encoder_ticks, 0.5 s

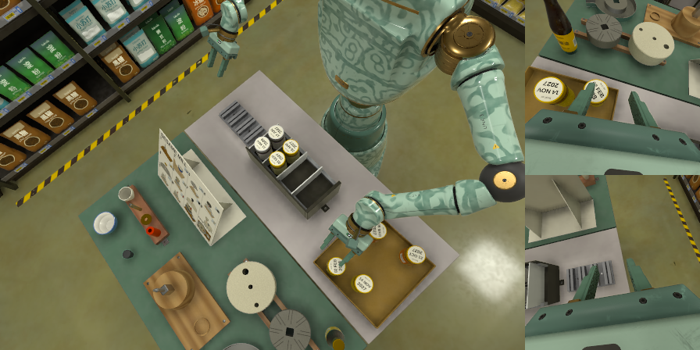R joints 34 86 -60 132 44 -58 -96, 410 -366 217, 64 0 -77, 1 -100 0, 50. L joints 79 63 -111 100 33 -46 -82, 540 378 152, 69 7 -72, 10 -100 0, 61. Torso joints 431. Base. Camera 656 395 1173, -11 -33 -94, -76 64 -13
2437,3027,1369,3548,2548,1391,951,50,2946,2763,784,3190,2424,1521,1121,61,431,0,0,2048

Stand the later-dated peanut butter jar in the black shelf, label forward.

2437,3027,1369,3549,2547,1390,952,50,2926,2767,776,3110,2389,1628,1078,61,431,0,0,2048
